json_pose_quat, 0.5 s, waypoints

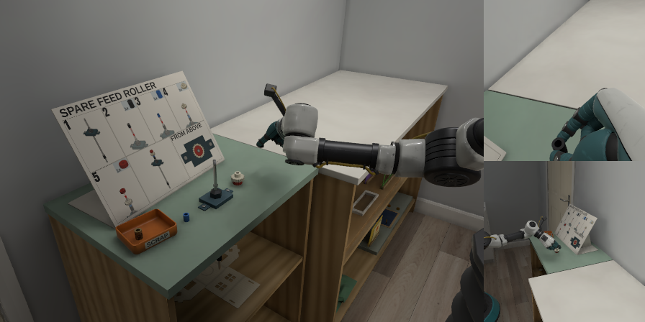R 480 -646 103, 67 -26 -69, -37 -93 0, 2, tips 15 36 125, 16 60 125, 6 44 64, -10 41 57, -22 42 52. Base. Camera 376 288 524, 15 -88 -46, -99 -17 -1
{"arm": {"position": [0.480, -0.646, 0.103], "rotation": [0.073, 0.903, -0.172, 0.386], "gripper": 0.002, "thumb": [0.015, 0.036, 0.125], "index": [0.016, 0.060, 0.125], "middle": [0.006, 0.044, 0.064], "ring": [-0.010, 0.041, 0.057], "little": [-0.022, 0.042, 0.052]}, "base": [0.000, 0.000, 0.000]}

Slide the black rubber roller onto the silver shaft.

{"arm": {"position": [0.538, -0.549, 0.148], "rotation": [0.038, 0.914, -0.093, 0.393], "gripper": 0.000, "thumb": [0.016, 0.051, 0.120], "index": [0.018, 0.046, 0.121], "middle": [0.006, 0.045, 0.063], "ring": [-0.011, 0.042, 0.056], "little": [-0.022, 0.042, 0.051]}}
